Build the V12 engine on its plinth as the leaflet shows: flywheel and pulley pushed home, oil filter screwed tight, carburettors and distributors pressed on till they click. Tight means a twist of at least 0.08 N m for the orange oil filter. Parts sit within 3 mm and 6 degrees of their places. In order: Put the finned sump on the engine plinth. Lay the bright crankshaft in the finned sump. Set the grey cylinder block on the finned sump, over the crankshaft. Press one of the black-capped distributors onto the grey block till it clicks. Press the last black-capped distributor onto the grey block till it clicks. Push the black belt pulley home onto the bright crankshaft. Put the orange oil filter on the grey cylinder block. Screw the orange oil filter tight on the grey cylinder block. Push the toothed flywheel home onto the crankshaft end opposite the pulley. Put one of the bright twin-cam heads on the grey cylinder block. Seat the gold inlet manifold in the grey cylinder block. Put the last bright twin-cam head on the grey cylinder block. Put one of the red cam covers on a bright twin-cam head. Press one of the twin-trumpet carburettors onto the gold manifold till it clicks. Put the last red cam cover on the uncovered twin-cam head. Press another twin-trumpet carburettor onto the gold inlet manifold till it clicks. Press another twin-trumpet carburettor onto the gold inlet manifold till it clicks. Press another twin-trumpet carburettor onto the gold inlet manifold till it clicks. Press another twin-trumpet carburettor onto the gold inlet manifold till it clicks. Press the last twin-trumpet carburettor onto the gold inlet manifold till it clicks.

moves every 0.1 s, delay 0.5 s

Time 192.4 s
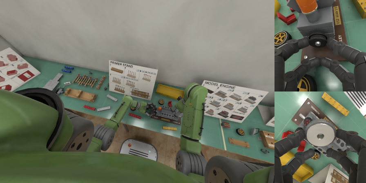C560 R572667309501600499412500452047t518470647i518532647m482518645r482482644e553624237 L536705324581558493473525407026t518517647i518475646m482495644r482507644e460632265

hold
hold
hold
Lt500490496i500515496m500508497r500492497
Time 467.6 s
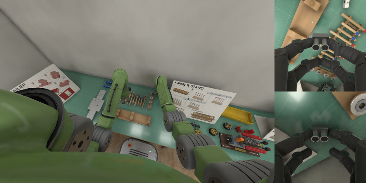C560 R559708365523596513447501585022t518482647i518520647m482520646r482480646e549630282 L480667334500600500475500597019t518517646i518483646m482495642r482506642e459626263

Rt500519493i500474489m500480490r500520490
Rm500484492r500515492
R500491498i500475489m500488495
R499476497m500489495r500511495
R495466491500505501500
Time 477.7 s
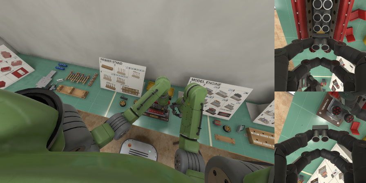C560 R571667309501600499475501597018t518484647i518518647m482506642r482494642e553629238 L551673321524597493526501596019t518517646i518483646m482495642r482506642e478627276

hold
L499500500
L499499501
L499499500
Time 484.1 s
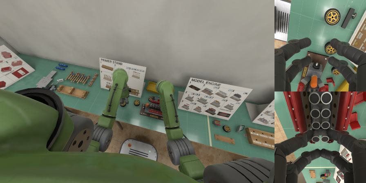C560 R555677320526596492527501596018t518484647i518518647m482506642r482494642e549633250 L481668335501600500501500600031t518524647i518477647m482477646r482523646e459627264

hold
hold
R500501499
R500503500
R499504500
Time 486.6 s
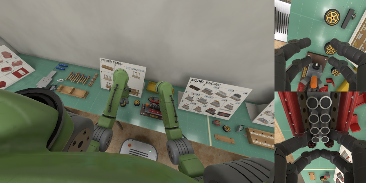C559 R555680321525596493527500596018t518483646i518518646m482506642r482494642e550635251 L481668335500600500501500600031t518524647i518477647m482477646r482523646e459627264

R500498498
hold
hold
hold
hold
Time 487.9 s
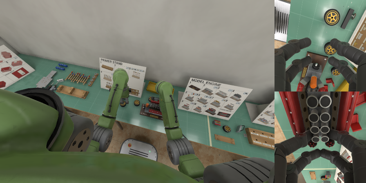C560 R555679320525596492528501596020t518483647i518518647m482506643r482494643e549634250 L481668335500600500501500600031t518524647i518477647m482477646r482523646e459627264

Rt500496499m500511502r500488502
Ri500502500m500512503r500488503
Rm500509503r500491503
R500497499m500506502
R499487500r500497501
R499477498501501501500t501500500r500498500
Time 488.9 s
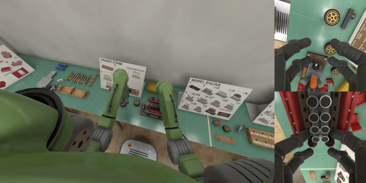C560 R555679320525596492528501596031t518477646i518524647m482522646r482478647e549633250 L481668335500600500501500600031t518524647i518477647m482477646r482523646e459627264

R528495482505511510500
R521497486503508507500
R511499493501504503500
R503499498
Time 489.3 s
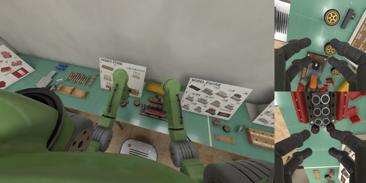C560 R561670315515599494537500593031t519477646i518524647m482523647r482477647e553631244 L481668334500600500501500600031t518524647i518477647m482477646r482523646e459627263

hold
Re498480492
hold
hold
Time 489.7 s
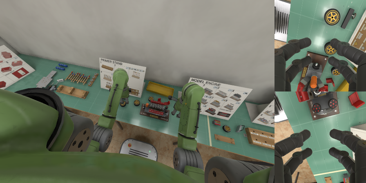C560 R571668309501600499549500587031t519477646i518524647m482523647r482477647e554632240 L481668335500600500501500600031t518524647i518477647m482477646r482523646e458627264

hold
hold
hold
hold
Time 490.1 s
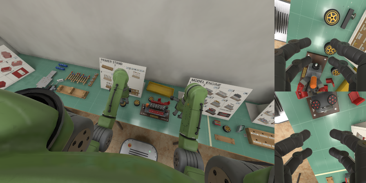C560 R572668309501600499550500586031t519477646i518524647m482523647r482477647e554632239 L481668335500600500501500600031t518524647i518477647m482477646r482523646e459627264

hold
hold
hold
hold
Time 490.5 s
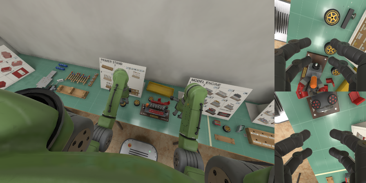C560 R572668309501600499550500586031t519477646i518524647m482523647r482477647e554632239 L481668335500600500501500600031t518524647i518477647m482477646r482523646e459627264

hold
hold
hold
hold
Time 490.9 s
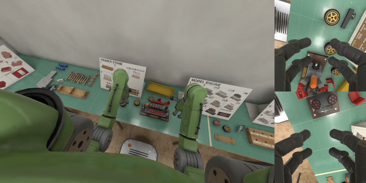C560 R572668309501600499550500586031t519477646i518524647m482523647r482477647e554632239 L481668335500600500501500600031t518524647i518477647m482477646r482523646e459627264

done
